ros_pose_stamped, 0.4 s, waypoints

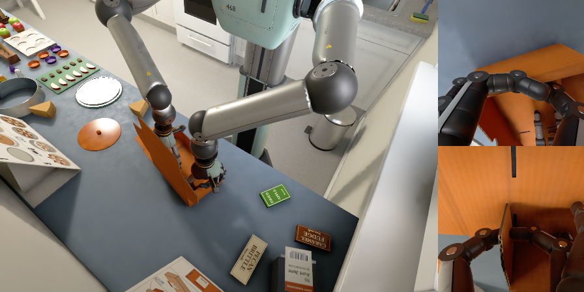R 524 -85 885, 14 -12 -98, 18 98 -10, 0, tips 0 -11 128, 23 82 142, 0 5 129, -23 77 145. L 529 142 923, -1 0 -100, 81 -58 -1, 80, tips 0 49 144, 23 22 98, 0 -49 146, -23 -76 145. Base. Camera 818 382 1672, -48 -32 -81, -59 81 3
right_pose: {position: {x: 0.5235, y: -0.0845, z: 0.8852}, orientation: {x: 0.089, y: 0.991, z: -0.055, w: 0.078}}
right_gripper: {position: 0.0000}
right_thumb: {thumb_x: 0.0000, thumb_y: -0.0111, thumb_z: 0.1283}
right_index: {index_x: 0.0230, index_y: 0.0823, index_z: 0.1424}
right_middle: {middle_x: 0.0000, middle_y: 0.0050, middle_z: 0.1294}
right_ring: {ring_x: -0.0230, ring_y: 0.0773, ring_z: 0.1451}
left_pose: {position: {x: 0.5290, y: 0.1424, z: 0.9228}, orientation: {x: -0.889, y: -0.457, z: 0.005, w: 0.002}}
left_gripper: {position: 0.0798}
left_thumb: {thumb_x: 0.0000, thumb_y: 0.0485, thumb_z: 0.1443}
left_index: {index_x: 0.0230, index_y: 0.0217, index_z: 0.0977}
left_middle: {middle_x: 0.0000, middle_y: -0.0490, middle_z: 0.1465}
left_ring: {ring_x: -0.0230, ring_y: -0.0762, ring_z: 0.1449}
base: {forward: 0.0000, left: 0.0000, turn_left: 0.000}

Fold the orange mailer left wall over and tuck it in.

right_pose: {position: {x: 0.5205, y: -0.0881, z: 0.8717}, orientation: {x: 0.088, y: 0.989, z: -0.088, w: 0.075}}
right_thumb: {thumb_x: 0.0000, thumb_y: 0.0068, thumb_z: 0.1149}
right_index: {index_x: 0.0230, index_y: 0.0775, index_z: 0.1449}
right_middle: {middle_x: 0.0000, middle_y: -0.0233, middle_z: 0.1065}
right_ring: {ring_x: -0.0230, ring_y: 0.0781, ring_z: 0.1452}
left_pose: {position: {x: 0.5325, y: 0.1459, z: 0.9178}, orientation: {x: -0.869, y: -0.494, z: 0.012, w: 0.018}}
left_gripper: {position: 0.0783}
left_thumb: {thumb_x: 0.0000, thumb_y: 0.0480, thumb_z: 0.1453}
left_middle: {middle_x: -0.0005, middle_y: -0.0474, middle_z: 0.1466}
left_ring: {ring_x: -0.0230, ring_y: -0.0732, ring_z: 0.1459}
base: {forward: 0.0001, left: 0.0000, turn_left: 0.000}
